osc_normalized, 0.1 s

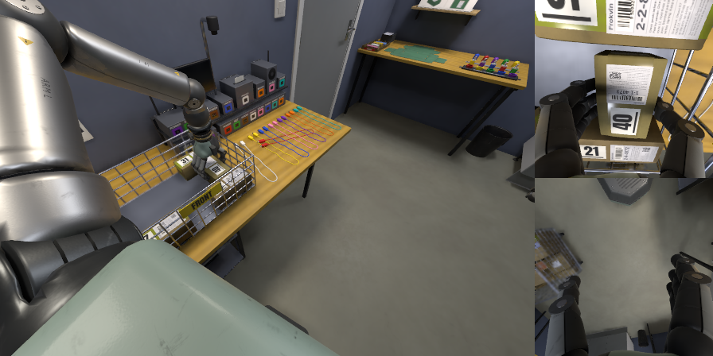R 439 -305 394, 0 0 -100, 48 88 0, 126, tips 0 -75 145, 23 74 147, 0 74 147, -23 74 147. L 481 479 75, 0 0 -100, 97 -24 0, 73, tips 0 48 145, 23 -42 147, 0 -42 147, -23 -42 146. Base. Head 29 49. Camera 123 38 615, 58 32 -75, 48 -88 0

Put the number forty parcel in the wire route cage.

[0.000, 0.000, 0.000, 0.000, 0.000, 0.000, -1.00, 0.000, 0.000, 0.000, 0.000, 0.000, 0.000, 0.000, 0.000, 0.000, 0.000, 0.000, 0.000, 0.000, 0.000, 0.000, 0.000, 0.000, 0.000, -0.21, 0.000, 0.007, -0.001, 0.000, -0.009, 0.001, 0.000, -0.009, 0.000, 0.000, -0.009, 0.000, 0.000, 0.000, 0.000, 0.000, 0.000]
